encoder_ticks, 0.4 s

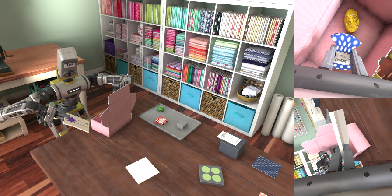R joints 52 86 -28 119 -56 53 -116, 423 -237 206, 51 73 -46, -26 -37 -89, 6. L joints 90 44 -73 106 -86 84 2, 460 113 90, 18 -33 -93, -87 -49 0, 32. Torso joints 271. Base. Camera 1514 -717 962, -58 65 -49, 74 67 2
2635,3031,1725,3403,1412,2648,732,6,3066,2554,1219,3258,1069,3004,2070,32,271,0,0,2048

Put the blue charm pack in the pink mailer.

2662,3036,1693,3405,1417,2642,727,0,3004,2570,1165,3280,1007,2923,2059,32,273,0,0,2048
